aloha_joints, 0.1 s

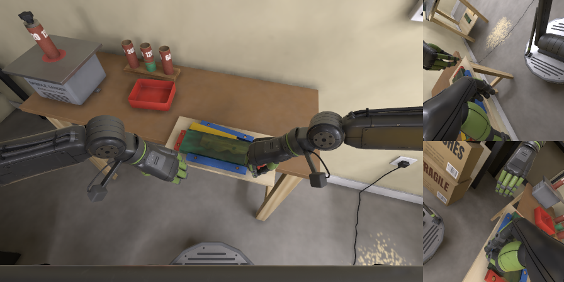R joints 92 55 -122 120 92 -28 -27, 349 -129 862, 1 1 -100, 12 99 1, 0, tips 15 42 124, 24 50 126, 6 49 125, -10 41 60, -21 40 55. L joints 54 55 -76 129 67 -65 -38, 338 137 869, 31 18 -93, 22 94 25, 80, tips 15 2 125, 21 -93 126, 4 -93 125, -13 -93 121, -28 -94 107. Torso joints 440. Base. Head 0 56. Camera 94 -1 1397, 56 0 -83, 0 -100 0
[0.949, 0.963, -1.318, 2.258, 1.161, -1.127, -0.671, 0.83, 0.015, 0.002, 0.125, 0.021, -0.093, 0.126, 0.004, -0.093, 0.125, -0.013, -0.093, 0.121, -0.028, -0.094, 0.107, 1.604, 0.962, -2.137, 2.102, 1.601, -0.481, -0.475, 0.00, 0.015, 0.042, 0.124, 0.024, 0.050, 0.126, 0.006, 0.049, 0.125, -0.010, 0.041, 0.060, -0.021, 0.040, 0.055, 0.440, 0.000, 0.000, 0.000, 0.001, 0.976]

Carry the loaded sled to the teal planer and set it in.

[0.989, 0.821, -1.385, 2.278, 0.947, -1.252, -0.661, 0.80, 0.015, 0.000, 0.125, 0.021, -0.093, 0.126, 0.004, -0.092, 0.125, -0.013, -0.093, 0.121, -0.027, -0.095, 0.107, 1.594, 1.028, -2.125, 2.039, 1.701, -0.495, -0.592, 0.00, 0.015, 0.044, 0.123, 0.024, 0.049, 0.125, 0.006, 0.048, 0.124, -0.010, 0.041, 0.060, -0.021, 0.040, 0.055, 0.440, 0.000, 0.000, 0.000, 0.002, 0.976]
